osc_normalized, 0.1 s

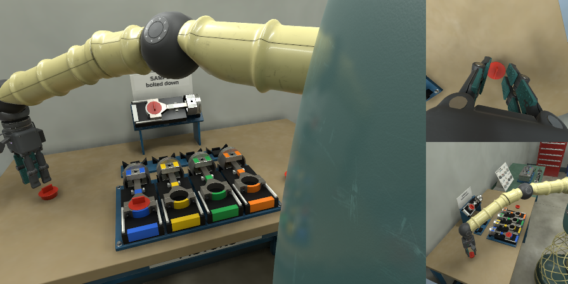R 905 290 80, -1 0 -100, 91 41 0, 34. Base. Camera 61 227 473, 77 -49 -41, -55 -83 -4

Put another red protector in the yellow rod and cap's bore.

[0.000, 0.000, 0.000, 0.000, 0.000, 0.000, 0.39, 0.000, 0.000, 0.000]
